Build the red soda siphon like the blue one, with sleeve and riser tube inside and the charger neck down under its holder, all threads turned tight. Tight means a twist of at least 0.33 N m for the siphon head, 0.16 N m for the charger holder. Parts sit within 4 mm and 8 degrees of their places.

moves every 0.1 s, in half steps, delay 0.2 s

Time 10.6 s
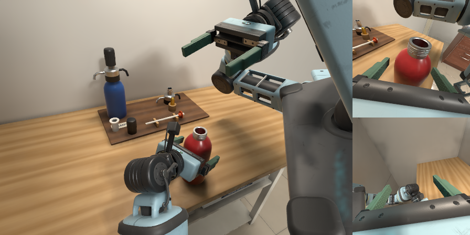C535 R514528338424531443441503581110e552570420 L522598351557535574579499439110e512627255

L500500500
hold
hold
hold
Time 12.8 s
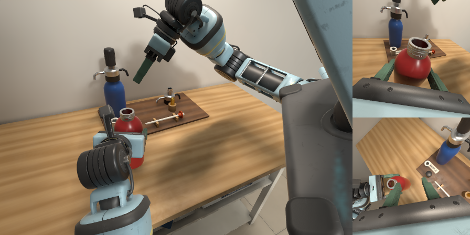C535 R473562381450587494504510599054e552560421 L468592358495537593600499506079e502620256

R451588532506522489500 L500514500
R451586532505522491500
R453586533504520493500
R454586531504518495500
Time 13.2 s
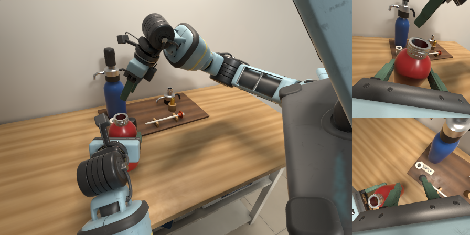C535 R462580388458590505521505598054e547566417 L467595358493536593600499508079e504622255

R454584529504518495500
R458576526503516497500
R470556519503510499500
R483534513503506499500
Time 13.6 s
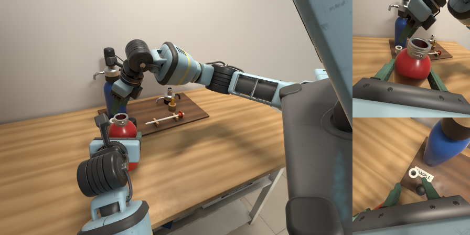C535 R452598395463592513534501594054e543571412 L467595358493536593600499508079e504622255

R492516506
R496506501500502500500
hold
R500500500
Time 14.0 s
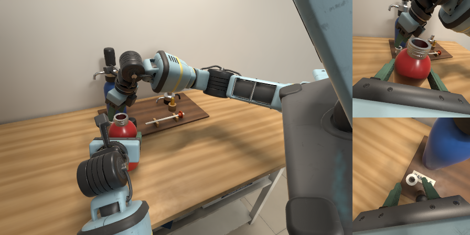C535 R450603396464592515537500593054e541573410 L467595358493536593600499508079e504622256

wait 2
L500500500
L500502500
L500506500
L500508500
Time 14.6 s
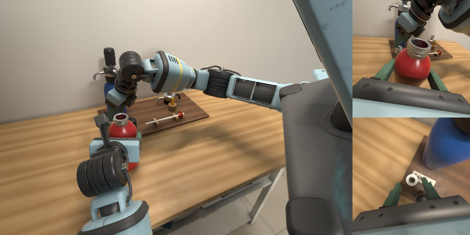C535 R450603396464592515537500593054e541573410 L467596358493536593600499508079e504622255

L500510500
L501510498
L501510498
L500510500
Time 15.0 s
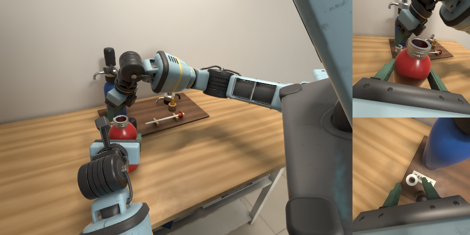C535 R450603396464592515537500593054e541573410 L467598358493536593600499508079e505623255

L500498500
hold
hold
hold
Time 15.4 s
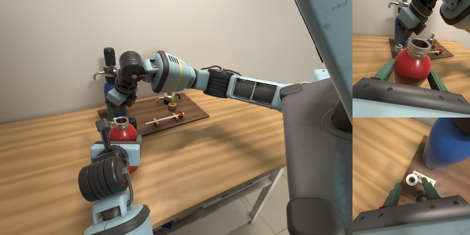C535 R450603396464592515537500593054e542573410 L467598358493536593600499508079e505623255

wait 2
R497508501
R495516503
R492526504
R490528505
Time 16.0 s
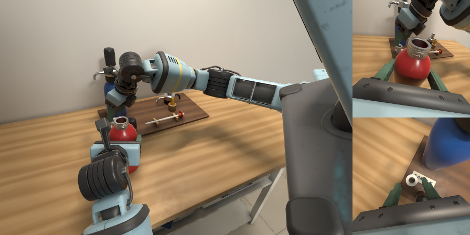C535 R449605397464592515537500593054e541573410 L467598358493536593600499508079e505623255

R490524505
R494518504
R497510503
R498504499 L502500501
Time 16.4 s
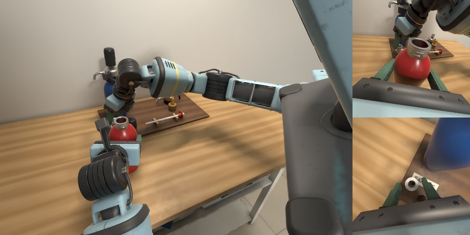C535 R447610398464592515537500593054e541575408 L467598358493536593600499508079e505623255

hold
hold
R502500501500500500478
hold
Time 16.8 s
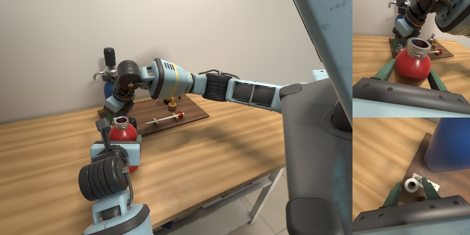C535 R447611398464592515537500593054e541575408 L467598358493536593600500508079e505623255

hold
R500500500
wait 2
R500486500
R501470498
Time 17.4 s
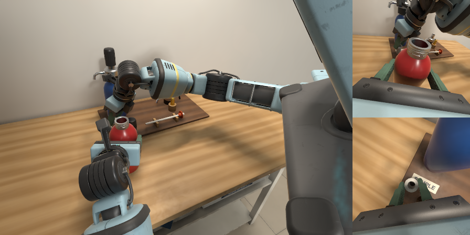C535 R447611398464592515537500593034e541576408 L467598358493536593600500508079e505623255

R508446490500496500500
R517430480500492500500
R529420470500488500500
R539420458501486498500
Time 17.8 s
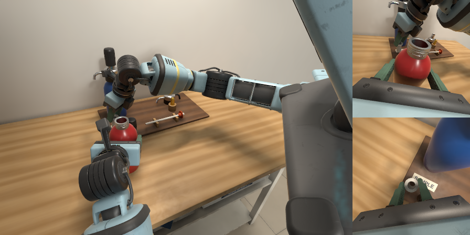C535 R448602396463592514536500593034e541571409 L467598358493536593600500508079e505623255

R544422450499482497500
R546422446499480497500
R547426442499478497500
R546430438499474497500
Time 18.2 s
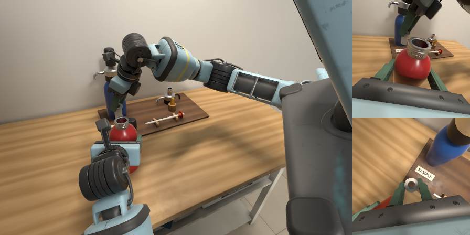C535 R457585387463592509524500597034e542565412 L467598358493536593600500508079e505623255

R546436431500470500500e501458503
R548442426500468500500e508444507
R547450423500466500500e507450504
R542460426497466501500e497468495
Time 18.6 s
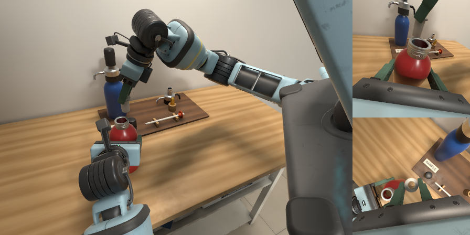C535 R467571373462592502504499600034e543556413 L467598358493536593600500508079e505623255

R531472445497474501500e496486494
R517482468500484500500e496492494
R508494484500492500500e499494497
R503496491e499494497
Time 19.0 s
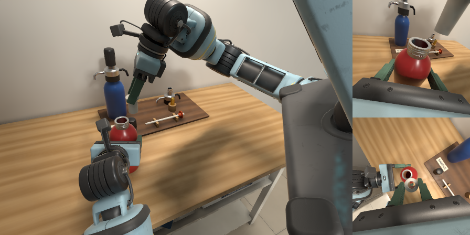C535 R475563359461592494483500599034e542551412 L467598358493536593600500508079e505623255

R501500498498498499500e500500500
R500500500e500500500
R500500500500500500500e500500500
R500500500e500500500
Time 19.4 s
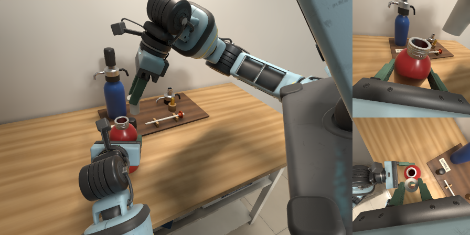C535 R475562358462592492480500598034e542550412 L467598358493536593600500508079e505623254

Re500500500
hold
R498500499
R488502498
R476504496
